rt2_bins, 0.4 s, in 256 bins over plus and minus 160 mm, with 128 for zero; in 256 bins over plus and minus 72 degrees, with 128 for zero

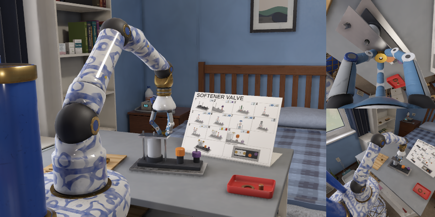R 599 1 154, 0 0 -100, 44 -90 0, 23, tips 0 -18 145, 17 9 146, -17 10 145. Base. Camera -644 -573 510, 89 42 -19, 42 -91 -2

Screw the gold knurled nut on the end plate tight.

0 129 128 128 128 128 43 241 128 128 128 128 129 129 128 128 128 128 128 128
